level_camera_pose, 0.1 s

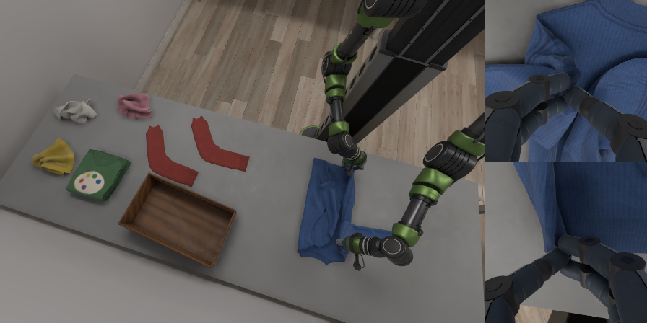R 515 1011 332, 27 96 -8, -90 28 32, 0, tips 0 -6 144, 12 2 146, -12 0 145. L 421 987 -7, 0 100 0, -97 0 24, 0, tips 0 7 145, 12 -5 147, -12 -5 147. Base. Camera 1835, 1 94 34, 100 -1 0
R629753333527596492410528532000t500500500i500500500m500500500 L605747248500600500403500524000t500500500i500500500m500500500 B500500500

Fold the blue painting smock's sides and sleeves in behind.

R627755334532594491415533541001t500522487i500480489m500484491 L602750249500600500404500528000t500473484i500523488m500521489
